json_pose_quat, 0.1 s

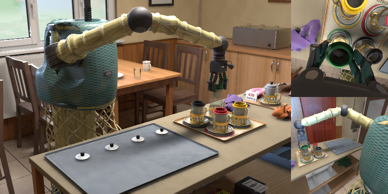R 706 322 171, 0 0 -100, -17 -99 0, 72. Base. Camera 1635 -1311 669, -63 72 -29, 75 66 -1
{"arm": {"position": [0.706, 0.322, 0.171], "rotation": [0.001, 0.996, -0.086, -0.002], "gripper": 0.072}, "base": [0.000, 0.000, 0.000]}

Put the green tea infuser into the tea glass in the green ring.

{"arm": {"position": [0.706, 0.323, 0.166], "gripper": 0.068}}
